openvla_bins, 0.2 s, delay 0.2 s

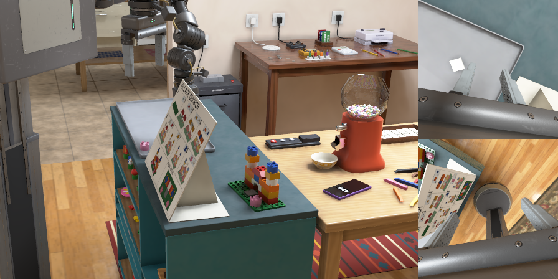R -150 -173 1448, -2 93 36, -51 30 -81, 110. L -65 -80 2134, 13 90 42, 42 33 -85, 44. Base. Camera 803, 2 -93 -36

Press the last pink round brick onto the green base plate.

128 128 128 128 128 128 255 94 139 120 127 134 131 103 128 128 128
